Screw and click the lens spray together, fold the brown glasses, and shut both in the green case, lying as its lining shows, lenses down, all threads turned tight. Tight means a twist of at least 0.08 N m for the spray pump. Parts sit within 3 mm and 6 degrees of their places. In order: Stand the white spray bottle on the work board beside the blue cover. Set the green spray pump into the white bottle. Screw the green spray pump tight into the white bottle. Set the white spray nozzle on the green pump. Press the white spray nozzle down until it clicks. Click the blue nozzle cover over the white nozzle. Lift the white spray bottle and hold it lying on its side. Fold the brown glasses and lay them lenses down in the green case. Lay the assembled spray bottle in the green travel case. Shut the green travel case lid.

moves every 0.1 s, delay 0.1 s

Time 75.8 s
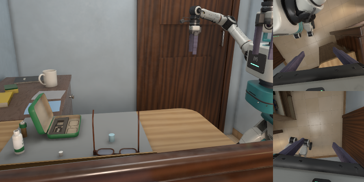C517 R595555648500600500504500600128e661507677 L631537493500600500496500400128e689495451

hold
R500498500 L500498500
R500493500e500493500 L500493500e500493500
R500487500e500486500 L500487500e500486500
R500481500e500481500 L500481500e500481500
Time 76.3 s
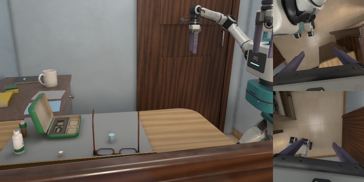C517 R595552648500600500504500600128e661504677 L631534493500600500496500400128e689492452

R500476500e500479499 L500477500e500479501
R500475500e499478499 L500475500e500478501
R500477500e500479499 L500476500e500478501
R500481500e500480500 L500480500e500480500
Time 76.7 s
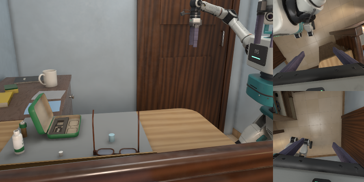C517 R595541648500600500504500600128e661495676 L631523493500600500496500400128e689482452

R500481500e500481500 L500482500e500481499
R500481500e500481500 L500481500e500481499
R500480500e500480500 L500480500e500480500
R500481500e500480500 L500481500e500480500
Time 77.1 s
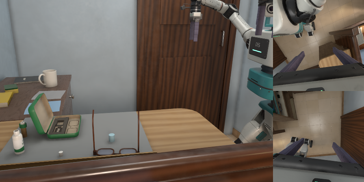C517 R595532648500600500504500600128e661486676 L631514493500600500496500400128e689473452

R500480500e500480500 L500480500e500480500
R500480500e500480500 L500480500e500480500
R500480500e500480500 L500480500e500480500
R500481500e500481501 L500481500e500480500
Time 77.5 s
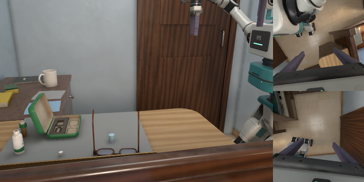C517 R595523648500600500504500600128e661477676 L632506493500600500496500400128e689464452

R500484500e500481501 L500484500e500481499
R500489500e501483502 L500489500e500484498
R500494500 L500494500e500491498
hold
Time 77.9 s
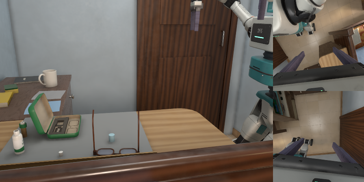C517 R595518648500600500504500600128e661470677 L632500493500600500496500400128e689458451

hold
hold
hold
hold
B503500499
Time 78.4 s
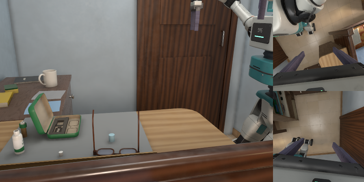C517 R595518648500600500504500600128e661470677 L632500493500600500496500400128e689458451

B508500497
B515500494
B523500492
B530500489
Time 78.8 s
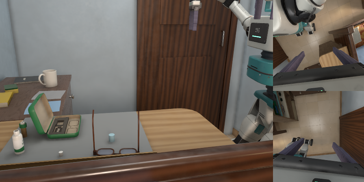C517 R590518650500600500505500600128e657470678 L625500494500600500495500400128e681458452

B535499487
B541499485
B547499483
B552499480
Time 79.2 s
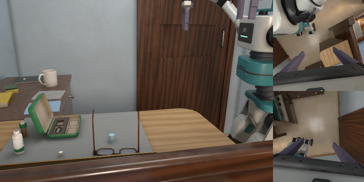C517 R576518656500600500510500600128e644470681 L604500499500600500490500400128e658458454

B556499479
B560499478
B563499476
B566499475
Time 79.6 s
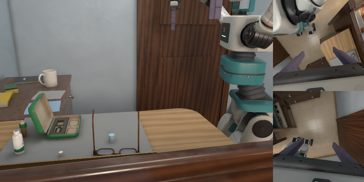C517 R557518665500600500517500599128e626470686 L573500507500600500483500401128e624458458

L499500501 B568498475
B570498474
B570498474
B570498474
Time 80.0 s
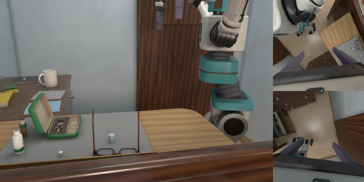C517 R535518679500600500525500597128e606470693 L538500520500600500475500403128e585458467

R501500500 B570498474
B569499474
B566499475
B563499476
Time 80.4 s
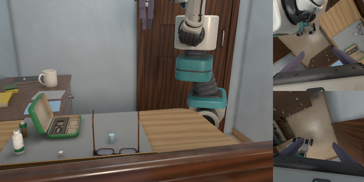C517 R514518694500600500532500595128e586470703 L504500535500600500468500405128e547458479

B560498477
L501500500 B557499479
B552499481
B547499483
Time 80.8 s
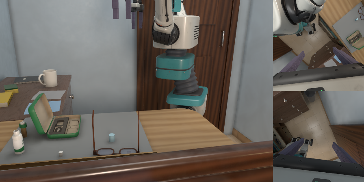C517 R498518707500600500539500592128e570470711 L478500550500600500461500408128e517458490

B542499484
B536500486
R500500500 B529500489
B523500492
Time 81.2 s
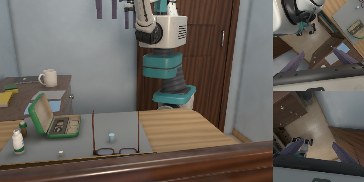C517 R488518717500600500543500591128e561470718 L461500560500600500457500409128e498458499

R501499499 B516500494
B510500496
B504500499
B501500504
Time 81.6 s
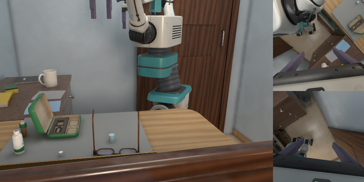C517 R485518720500600500544500590128e557470720 L456500563500600500456500410128e492458502

B501500509
B503500513
B504500518
B506500524
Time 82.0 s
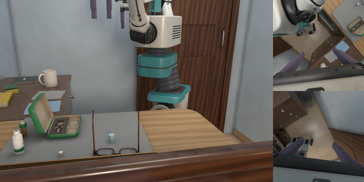C517 R479518718500600500540500592128e552470720 L457500560500600500460500408128e495458500

L501500499 B507500529
R499500499 L500500499 B508500533
B508500537
R499500500 B509501542
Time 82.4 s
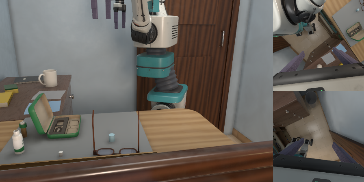C517 R464518712500600500531500595128e536470722 L458500553500600500469500405128e502458497

B511501547
B512500551
B512500555
R500500500 B513501559
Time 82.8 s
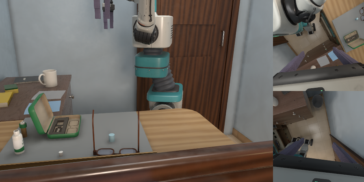C517 R443518700500600500515500599128e512470721 L461500542500600500485500401128e514458494

L501500499 B514501563
B515501566
B516501568
B516501571
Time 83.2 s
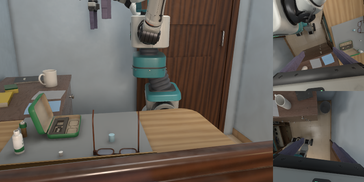C517 R418518680500600500495500600128e481470714 L468500529500600500505500400128e529458492

B517501574
B517501577
B518501579
B518502580
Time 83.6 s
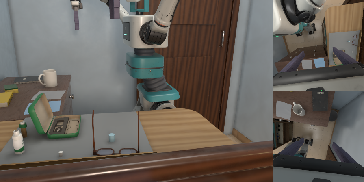C517 R395518650500600500472500596128e448470699 L480500516500600500528500404128e547458495

R500500499 B518502581
B518501583
B519501584
B519502584
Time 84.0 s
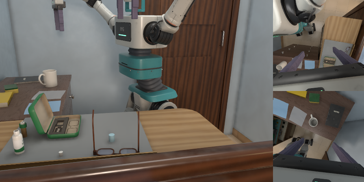C517 R379518613500600500448500585128e418470674 L495500505500600500552500415128e566458502

B519502584
B519501584
B519501583
B519501583
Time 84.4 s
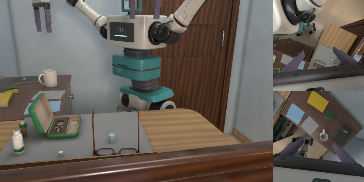C517 R372518573500600500428500569128e394470642 L512500499500600500572500431128e582458514

B518502582
B518502580
B518501578
B517501577
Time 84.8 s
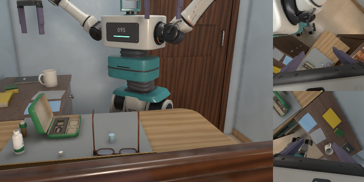C517 R376518534500600500413500549128e380470606 L531500497500600500587500451128e594458528

B517501575
B516501572
B516501569
B515501566
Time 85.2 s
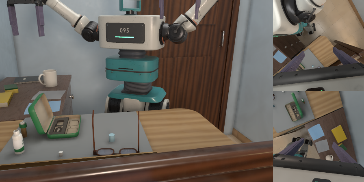C517 R388518500500600500404500528128e376470572 L547500499500600500596500472128e602458544

B514501563
B513501559
R500500501 B512500555
R499500501 B512500551
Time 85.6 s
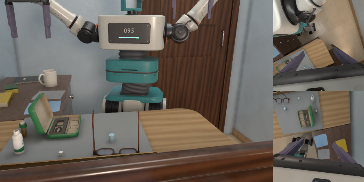C517 R403518476500600500400500510128e378470544 L560500504500600500600500490128e605458558

B511501547
B510501543
B508500539
B507500534
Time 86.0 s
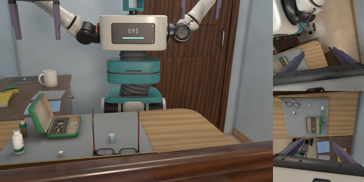C517 R417518459500600500400500496128e383470523 L568500508500600500600500504128e606458569

B507500529
B506500524
R500500500 L500500499 B504500519
B503500514
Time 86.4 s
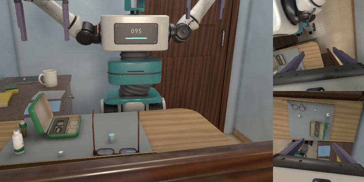C517 R426518451500600500401500488128e387470512 L573500511500600500599500512128e605458575

R499500501 B502500509
R499500500 B501500504
hold
hold
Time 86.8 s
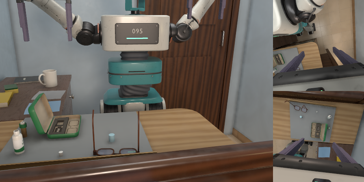C517 R427518450500600500401500487128e387470510 L574500512500600500599500513128e605458576

hold
L500501499500500501500
L500502497499499504500
L499503495497498507500e507507504
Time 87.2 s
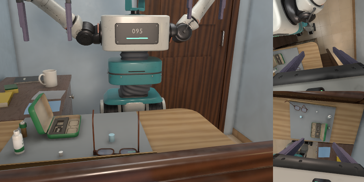C517 R427518450500600500401500487128e387470510 L573501512497600499599503514128e606459576

L498504493496497510500e508509507
L497505490496496514500e512513507
L497505487495495517500e515517507
L497504484494494519500e518520508
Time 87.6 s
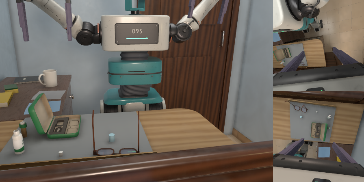C517 R427518450500600500401500487128e387470510 L572503507477597492595524519128e611464579

L496503481493493522500e519524507
L494502478493492525500e520528507
L494501475493492526500e521531505
L495498472494491528500e522534502
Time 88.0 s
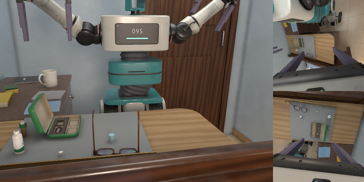C517 R427518450500600500401500487128e387470510 L570504498445581478577559525128e620476581

L495496470495490530500e522538499
L495495466495490532500e520539496
L494494463497489533500e519542491
L495494460500489534500e517543487
